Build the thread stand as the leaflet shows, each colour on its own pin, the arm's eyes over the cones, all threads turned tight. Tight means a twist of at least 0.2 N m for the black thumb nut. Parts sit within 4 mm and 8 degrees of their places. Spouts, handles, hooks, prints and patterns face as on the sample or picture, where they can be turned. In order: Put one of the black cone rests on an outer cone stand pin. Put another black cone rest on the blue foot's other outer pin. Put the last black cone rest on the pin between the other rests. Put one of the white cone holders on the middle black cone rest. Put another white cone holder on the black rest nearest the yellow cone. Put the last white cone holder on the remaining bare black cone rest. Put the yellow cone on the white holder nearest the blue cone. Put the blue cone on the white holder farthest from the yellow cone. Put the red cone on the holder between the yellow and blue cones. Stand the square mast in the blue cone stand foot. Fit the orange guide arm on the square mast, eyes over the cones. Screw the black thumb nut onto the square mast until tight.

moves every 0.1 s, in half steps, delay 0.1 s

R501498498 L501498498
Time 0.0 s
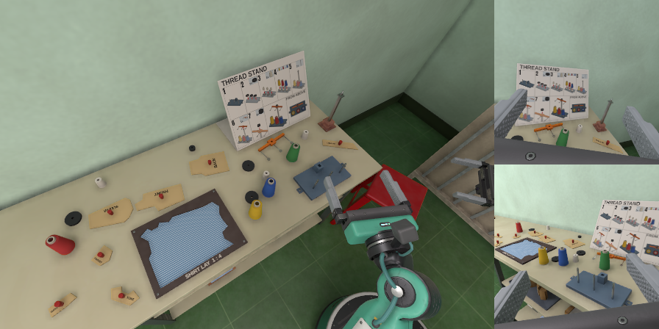C557 R669654341405507531530487594110e771718285 L566608311490507599599492510110e529660194

B501502499
B505507496
B511514492
B517522488
B522529485
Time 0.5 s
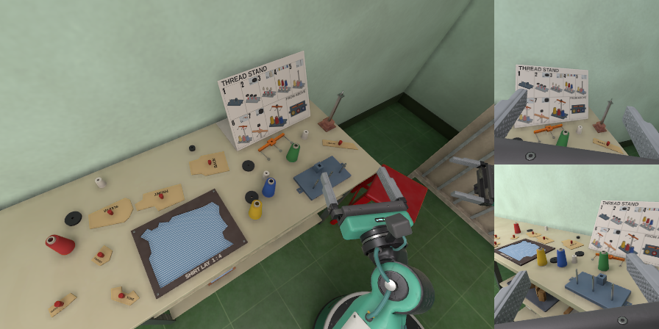C557 R666654342406507533532487594110e768718285 L563608314492507599599492509110e525660197

B526534482
B530539479
B534544476
B537548474
L498500499 B540551472
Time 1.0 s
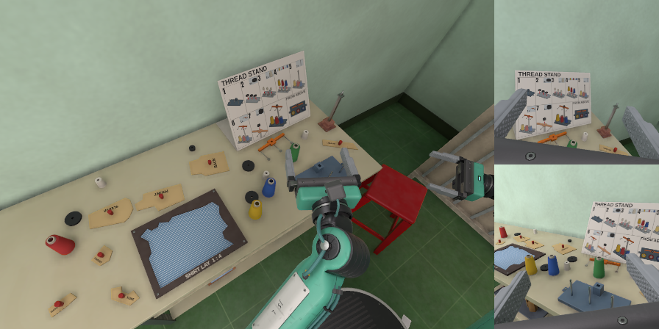C557 R650654348409507540539487591110e749718283 L545608328500507600600492501110e500660213

B542553471
B542554470
B542554471
B542554471
B541552472
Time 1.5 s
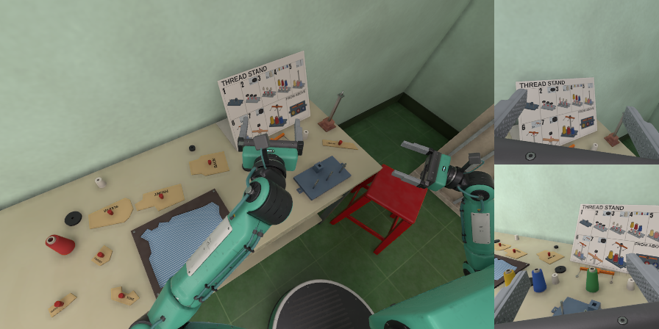C557 R628654358414507550549487586110e720718283 L522608350511507599599491490110e465660241

R503500499 B538549473
B535546475
B532542477
B528537480
B524531483
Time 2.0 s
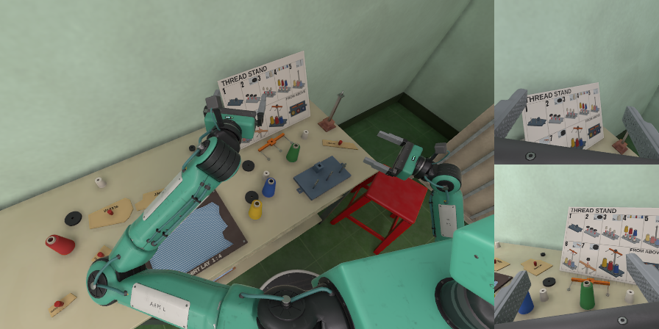C557 R611654369419507558557487581110e694718285 L504608371521507598598491480110e436660269

B519524487
B514518490
B508511494
hold
hold
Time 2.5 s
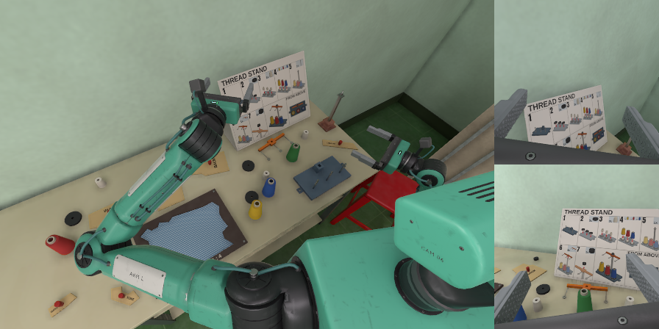C557 R604654374421507561560487579110e682718286 L497609381524507597597491476110e424660283

hold
hold
hold
hold
hold
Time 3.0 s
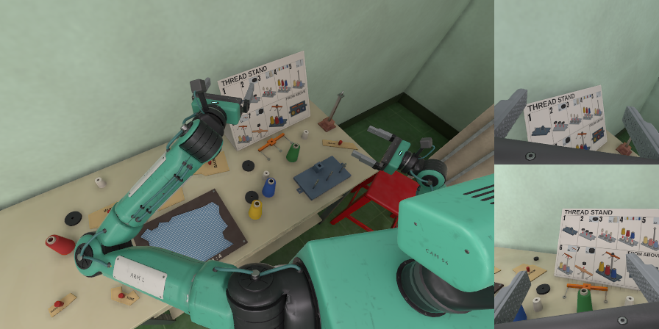C557 R605654374421507561560487579110e682718287 L498608380524507597597491476110e424660283

hold
R507494504499502498500 L498512493502502501463
R511490512495504496500 L493530488504504499500
R512488516490506491500 L489550480511510497500
R513488519487510488500 L489560476516518496500e486522393
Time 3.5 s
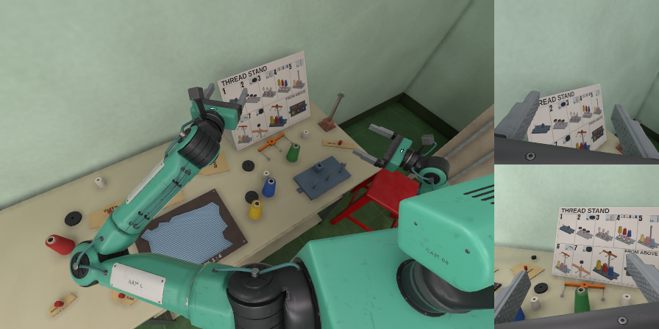C557 R606653376423511563562488578110e683717290 L497613379527504596596491474073e423661277

R515486519483512487500 L491564474518524495500
R514484521480512483500 L495564475521526494500
R513482525478514483500 L499566477519530493500
R509482526478514483500 L503572476516532494500
R504480522477514485500 L504576474509534497500
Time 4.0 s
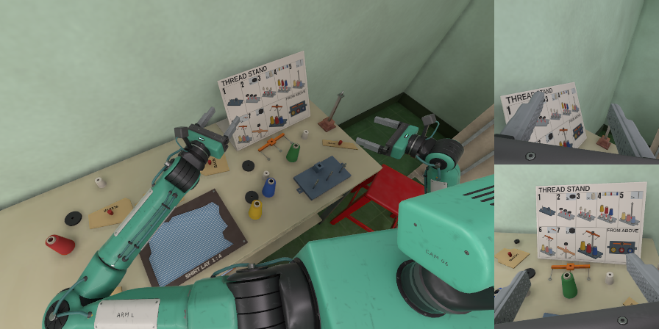C557 R609649382434533567569492572110e687708310 L494631373548486586586493450073e420662250

R499478518477514485500 L506578473504534501500
R493478515477514485500 L508576473498534506500
R490478512477512485500 L509576476493534510500
R485480508477512487500e486428581 L511572478487534515500
R482482505477512487500e495420572 L515568479486532519500
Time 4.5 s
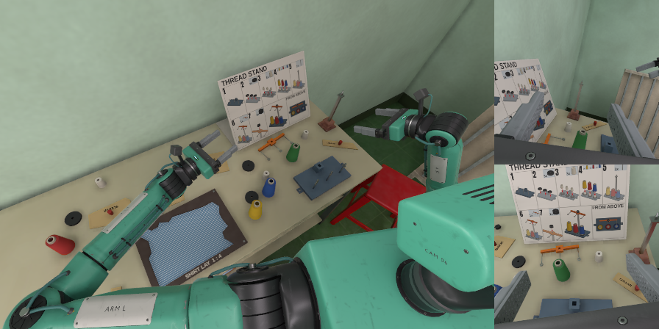C557 R607643387448556565577497564110e685692335 L496653367574489567567496426073e416645246

R482482503479510487500e498420560 L517562480485530521500
R484484499482508490500e498430548 L518558482485530521500
R482486499487506494500e495448536 L517554484487528523500
R484488499492504498500e492464527 L515552486488528526500
R492492500e494484513 L514548488490528526500
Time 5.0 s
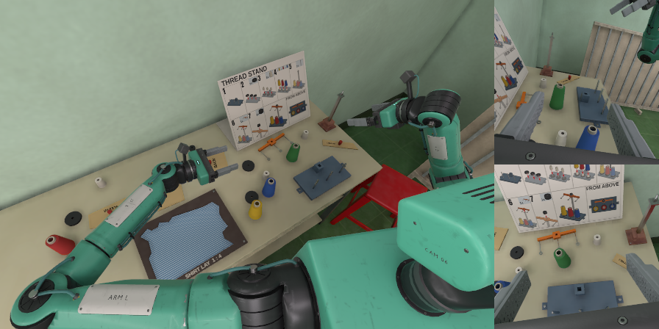C557 R601639388460571558582499557110e684671352 L501671363590515541542496409073e416646255

R499496498 L514544488490526526500
L516542488492526527500
L514542488494528527500
R502498499 L514540488496528526500
L514538490496528526500e510510551
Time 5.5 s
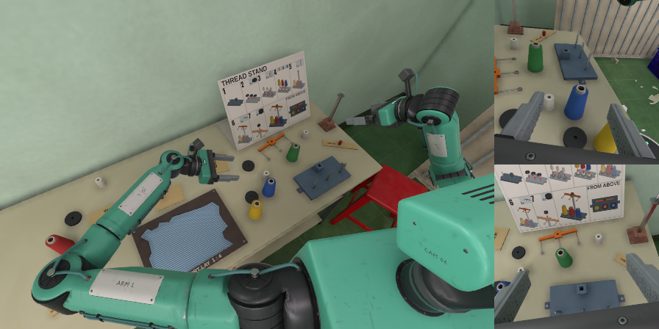C557 R601639388460571558582500557110e683670352 L504683360591540516518498402073e418651265

L513536491496528526500e511508553
L513534491498528527500
L513536491501528525500
L513534491503528526500
L513532491503528526500
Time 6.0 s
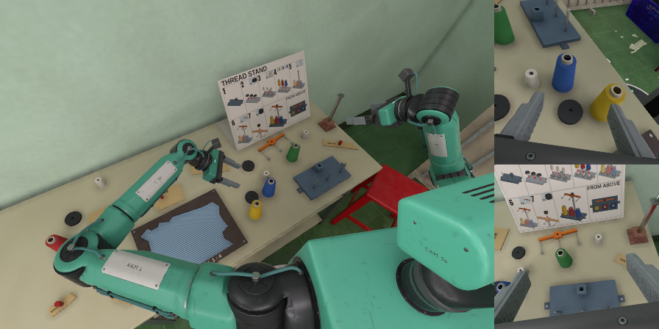C557 R601639389460571558582500557110e683670352 L507694358579561492492499400073e421653279

L512530493505528525500
L512532493505528525500
L512530495507528525500
L512530495508528523500
L511530497510528522500
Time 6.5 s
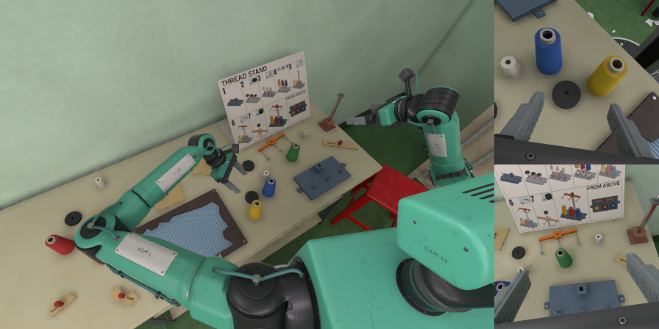C557 R601639389460571558582500557110e683670352 L510702357561576479468499405073e425655289

L513532498510530522500
L515532498510528522500
L521538500511526520500e525506543
L523540501512524516500e525506541
L523536501509518511500
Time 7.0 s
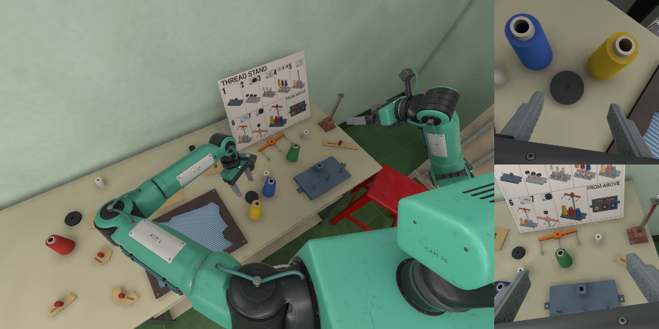C557 R601639389460571558582500557110e683670352 L515712357538589474445500417073e431657300

L521528500506510508500
L513516500
L504504499502502501500
hold
hold
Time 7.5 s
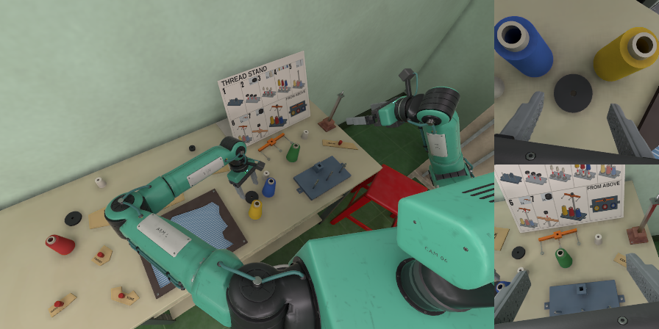C557 R601639389460570558582500557110e683670352 L518718358532591475439500421073e434659305

hold
hold
L501496498
R501498496 L501496496
hold
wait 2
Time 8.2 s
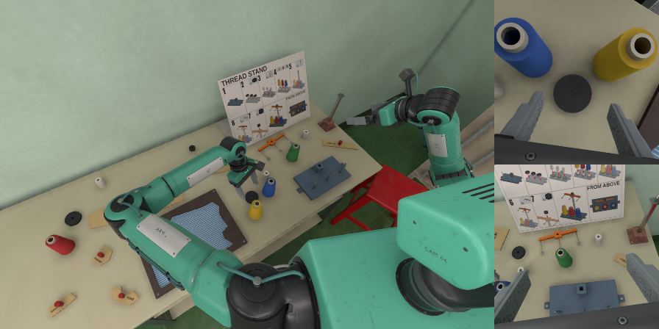C557 R601639388460570558582500557110e683670352 L518717357532591475439500421073e434659305

L507512496
L514526494
L517540493
L515546492
L511540493
L506528495
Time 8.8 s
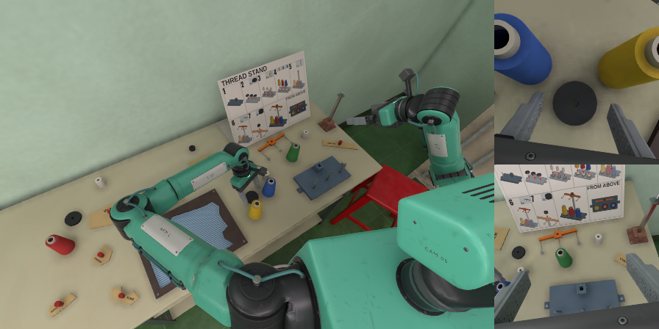C557 R601639388460571558582500557110e683670352 L521726356532591475439500421073e436663305

L501514496
hold
hold
L501498498500500500472
hold
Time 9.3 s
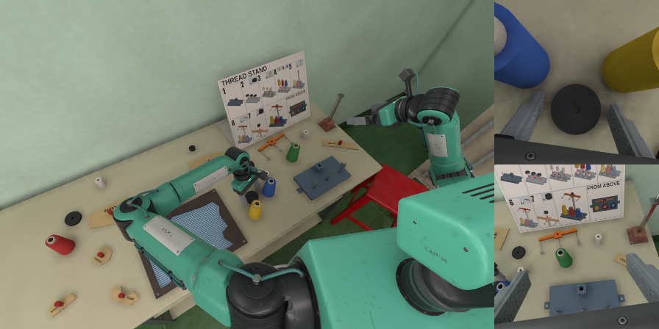C557 R601639388460570558582500557110e683670352 L522729356532591475439500421067e437665305

hold
hold
L500496500
L500480500500498500500
L500460500500496500500
L502438501500488500500
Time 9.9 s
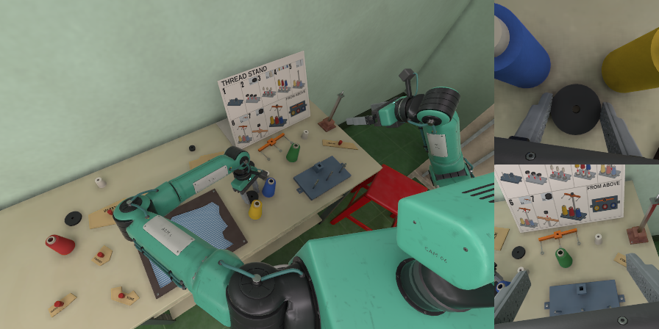C557 R601639388460571558582500557110e683670352 L522727356533591475440500420055e436663305

L504422499500478500500
L506418500500470500500
L511422503500466500500
L521426506500464500500
L531432507500462500500e497474510
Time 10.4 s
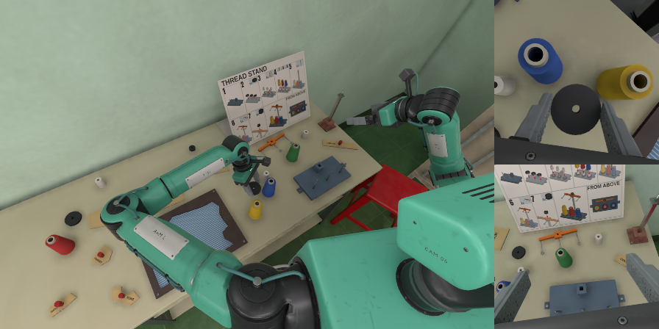C557 R601639388460570558582500557110e683670352 L524706357537591484461500408055e432656304

L545444510500462500500
L558458509500462500500
L569474513502462501500
L573490514502462501500
L574502512500462500500
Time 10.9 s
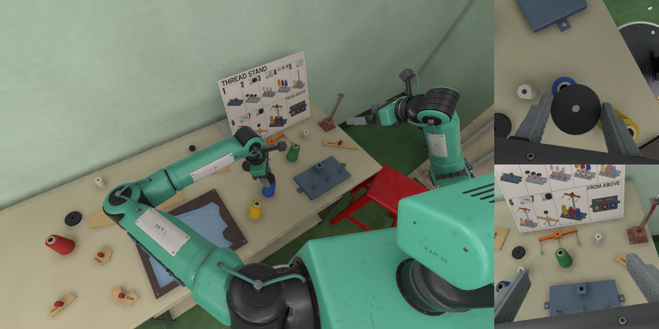C557 R601639388460571558582500557110e683670352 L536695360540591497493500400055e436653310

L574506512500462500500
L572508511502462499500
L572510511502462499500
L572512511502462501500
L572514511500462500500
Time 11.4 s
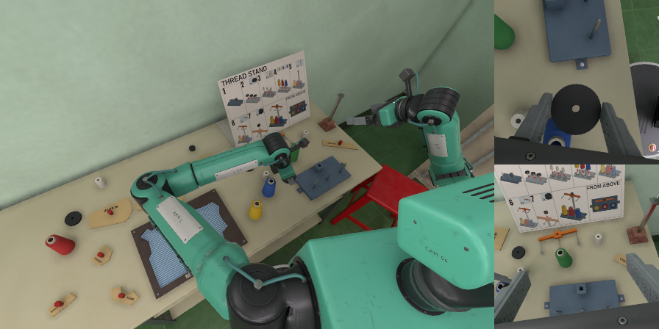C557 R601639388460571558582500557110e683670352 L558698364539591513532500405055e452659325

R501498498 L570516511500462500500
L570516511502462501500e571518542
L570516511502466501500
L570516511502470501500
L558514507500480500500
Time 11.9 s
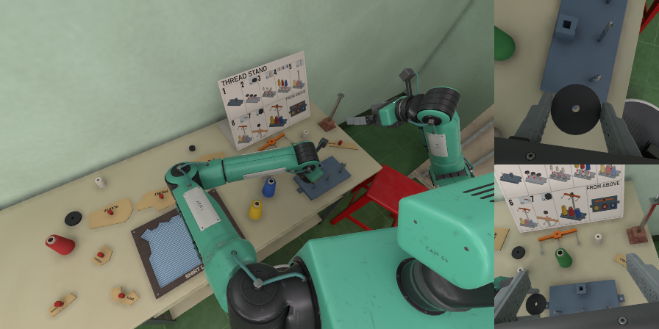C557 R601639388460571558582500557110e683670352 L576702367533591524560500420055e467664334

L543508505500490500500
L521504500
hold
hold
hold
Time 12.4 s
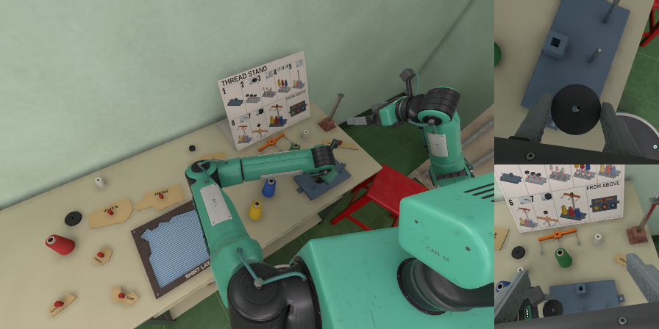C557 R602639389460570558582500557110e683670352 L586704368530592527567500426055e478666338

hold
hold
hold
L497498497
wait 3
L506504495
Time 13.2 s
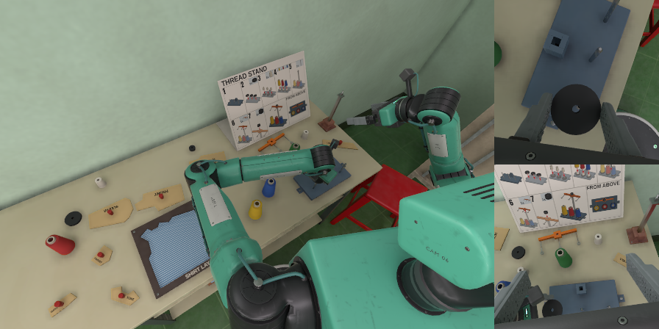C557 R602639388460570558582500557110e684670352 L586704368530591527567500426055e478666338

L511510493
L508514494
L501514496
L499516498
L499520498
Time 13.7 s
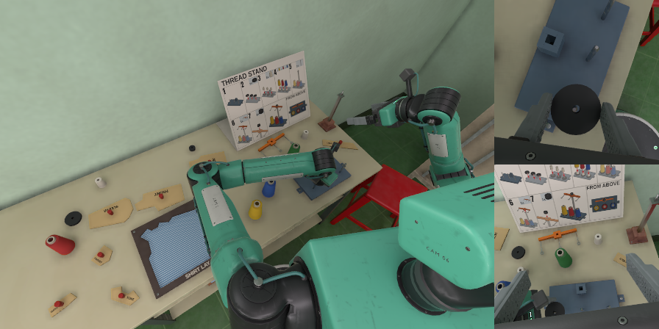C557 R602639388460570558582500557110e684670352 L587708367530592527567500426055e479668338

L501534498
L501546496
L501552496
L501554496
L499544496
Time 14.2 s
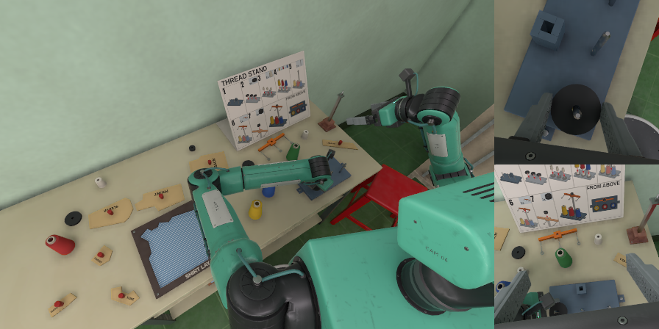C557 R601639389460571558582500557110e683670352 L587719367530592527567500426055e479673335

L499528496
L501514496
hold
hold
L501498496500500500512
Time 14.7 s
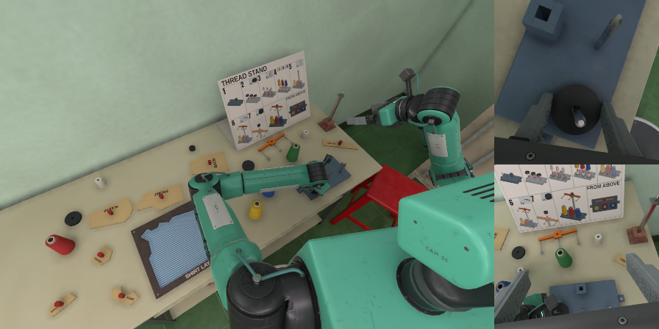C557 R601639388460570558582500557110e684670352 L587725367530591527567500426055e479677333

hold
hold
L498498499
L498496499
L498478499
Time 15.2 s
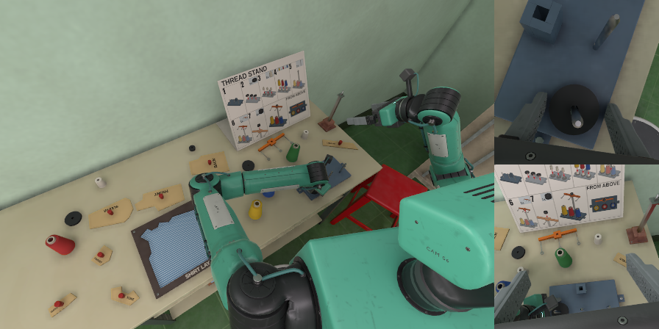C557 R602639388460570558582500557110e684670352 L588725367530591527567500426067e479677334

L499456498
L498434499
L494420498e494458519
L475420494501496498500e476456511
L448432491501492498500
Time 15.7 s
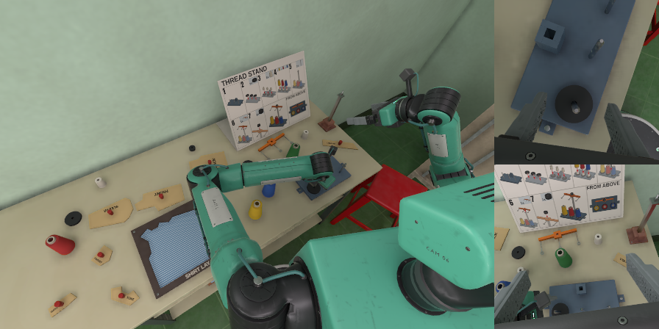C557 R602639389459570558582500557110e684670352 L587710367530591528568500426067e479671337

L416448487501486498500
L396460485502478499500
L388470483502472499500
R499498498500500500463 L391476481502470499506
R494504498e502496499 L392478484502468499500
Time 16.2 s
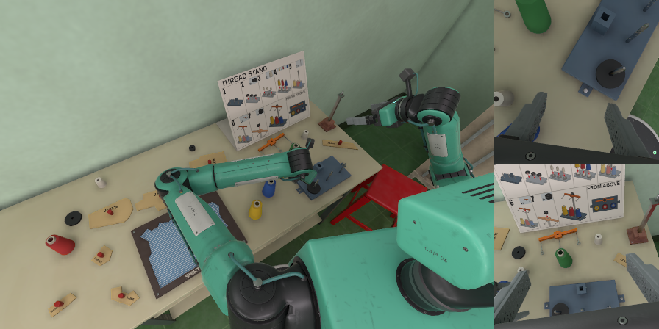C557 R601639388459570558582500557109e683671352 L558698363525590535582500443073e454663325

R485510500500498500500e509492498 L392480484502466499500
R477518501500496500500e511488497 L394480485504464499500
R468524501498494499500e513484500 L394480485504464501500
R460532500498490499500e508488500 L394478485504464501500
R453538503498486499500e491506502 L392480484502464499500
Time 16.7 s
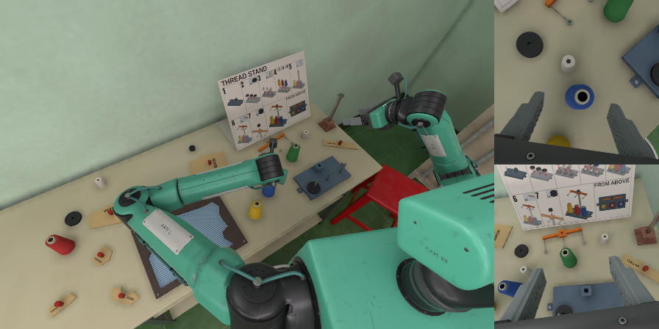C557 R594645389457571555579500561073e686667352 L529692360512589545596500473073e435658306

R451540502499482498500 L392482484504464499500
R449542501499478498500 L393486482504466501500
R449542501497478497500 L393488482504466501500
R454540501497478497500 L393490482504464501500e460462413
R454540501498478499500 L391494481504464501500
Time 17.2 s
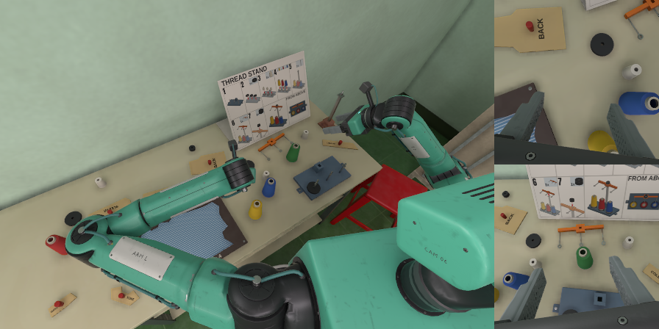C557 R581655390450574546567500574073e681672353 L502689356499587549600499503073e423652286

R453542503498478499500 L391496481504464501500
R452542500499478498500 L393498482504464501500
R454540501499478498500 L391500480503464503500
R456542501497478497500 L391504480503466503500
R456542501497480497500 L393506480503466503500
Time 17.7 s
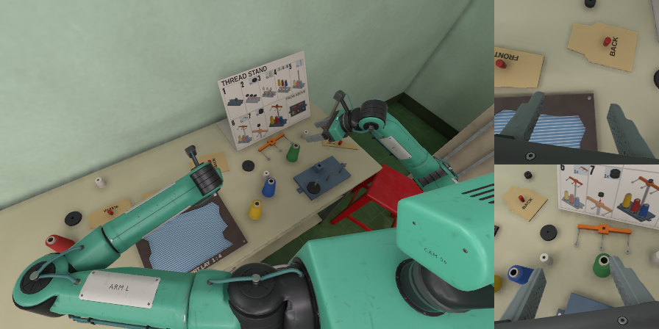C557 R568667391444576533550500586073e675677353 L471689352481585548593500537073e416641261

R456542501499480498500 L393506480503464503500
R458542502499478498500 L394510478503464503500
R458542502499478498500 L394512478505464504500
R458542502499478496500 L396514479503466503500
R458542502501478496500 L396516479503466505500
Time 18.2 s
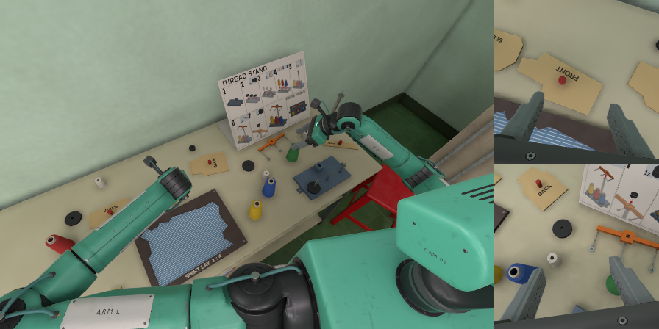C557 R554681392441579518529500596073e664681355 L438693346463583541574499568073e415631242

R458544502501480498500 L396518477503464505500
R458544500499480498500 L398518477503464505500
R458542502499478498500 L398520477503464505500
R460542502501478496500 L398522477503466505500
R460544502501478496500 L398524477503466505500
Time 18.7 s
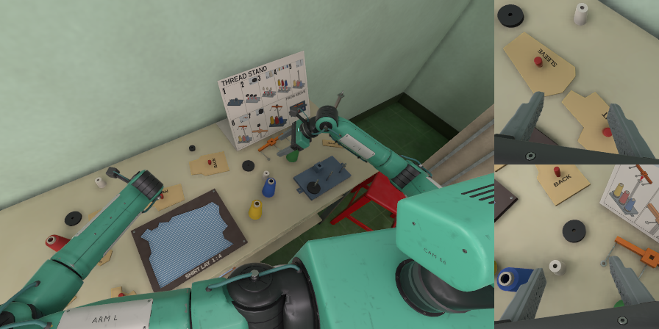C557 R543692393441581506511500599073e656682356 L412699342449581529550500587073e415628239

R460542500499478496500 L401524476501464504500
R460542500499480498500 L403524477501464504500
R460544502501480498500 L401526476501466504500
R460544502501480496500 L401528476501466504500
R460542502501482496500 L399528476503468505500
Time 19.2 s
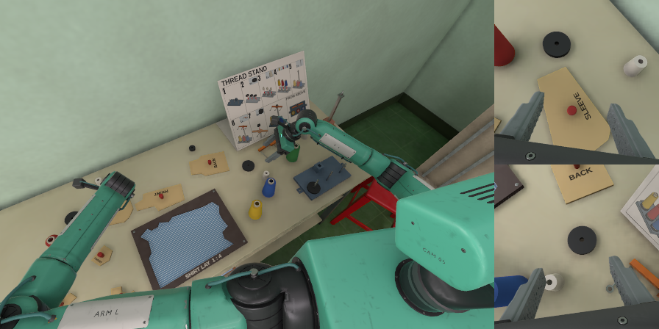C557 R531705394444583494491501600073e644683357 L383707336440579511518500598073e415630241

R461542503501484498500 L396528477501472504500
R466538502502488499500 L400528478501478504500
R472532502502494499500 L408526480501486502500e497518530
R481522501500496500500 L429518485499492502500e500514527
R487514500 L452506492499496502500
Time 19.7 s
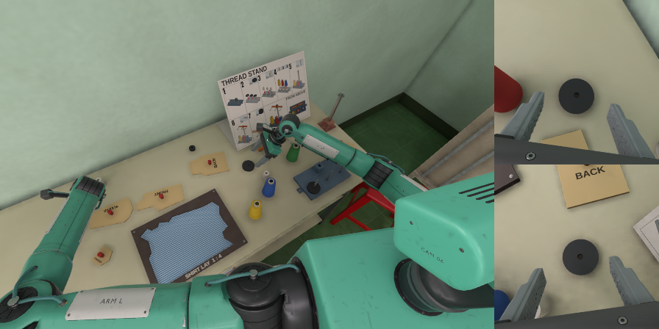C557 R521716395447584489479500598073e632683358 L356716331437578498497500600073e415636247

R496506499 L481504494
L496498499
hold
L502496499
hold
hold
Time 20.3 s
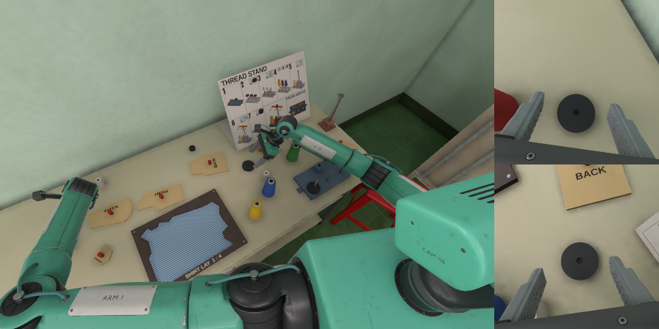C557 R520717395447584488478500598073e630683357 L351717330437578497496500600073e415637249

L504496499
L506494500
hold
L502496499
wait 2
R490510497
R480524496
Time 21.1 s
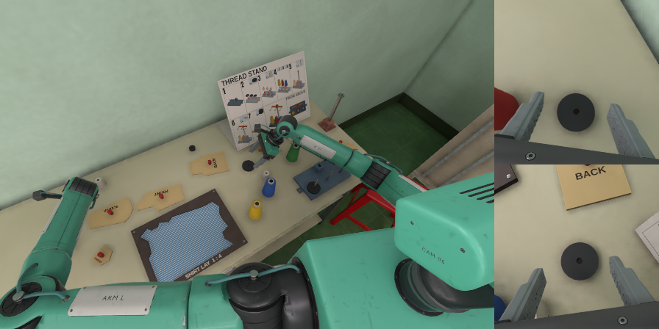C557 R520717395447584488478500598073e630683357 L352717330437578497496500600073e415637249

R478540496e469516486
R482548497
R491540495
R497526497502500501500
R501514498
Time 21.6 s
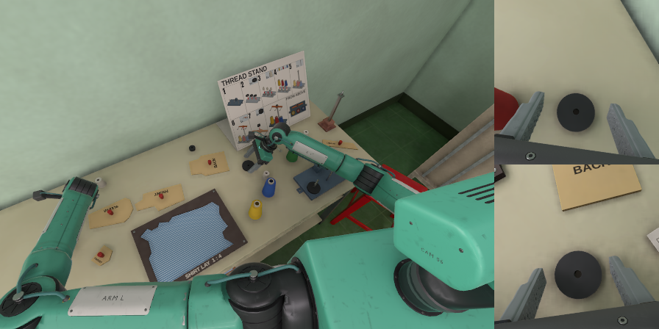C557 R514727395447584488478501598073e624686354 L352717330437578497496500600073e415637249

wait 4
R502496499
hold
R502496499
hold
hold
R502498499500500500472
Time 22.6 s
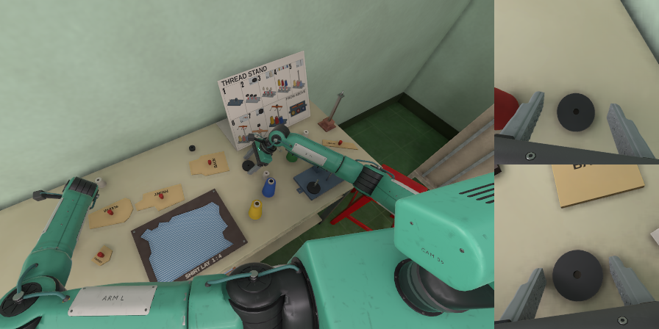C557 R514729395447584488478500598073e624687354 L352717330437578497496500600073e415637249

hold
hold
hold
R502494499
R502482499
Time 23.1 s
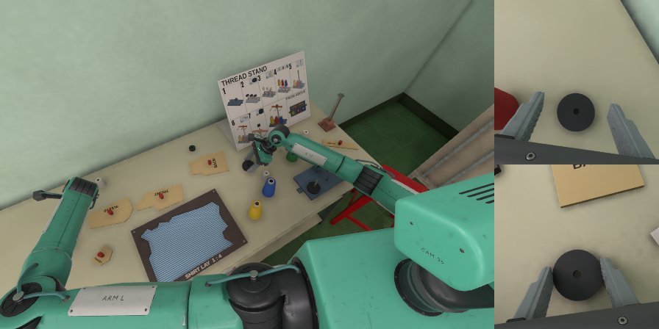C557 R514729395447584488478500598054e624687354 L352717330437578497496500600073e415637249

R504466499500502500500
R522448496500506500500
R541436496500512500500
R560434495500520500500
R571440494500526500500e570504498
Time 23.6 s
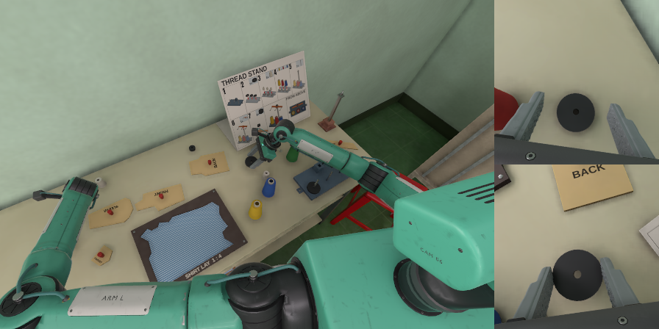C557 R519719395446584491484500599054e630685356 L352717330437578497496500600073e415637249

R577446494499530502500
R580452493498532499500
R581456493498532499500
R581458495500532500500
R583464494500530500500
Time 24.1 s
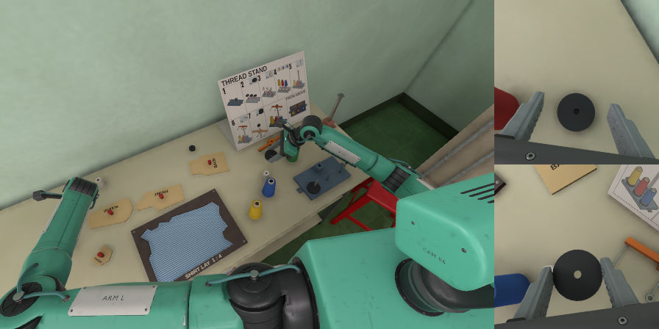C557 R539705393446584507512500599054e652686355 L352717330437578497496500600073e415637249

R588470493500530500500
R590478494500532500500
R592484494500532500500e566506470
R592490492498532499500
R595494491498532499500
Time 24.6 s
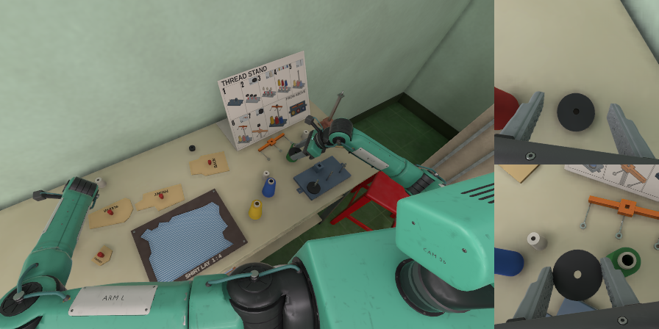C557 R566697392451584524544500590054e676686346 L352717330437578497496500600073e415637249

R594500493501532498500
R594504493501532498500
R594508493500532500500
R594510493500530500500
R595512491500530500500
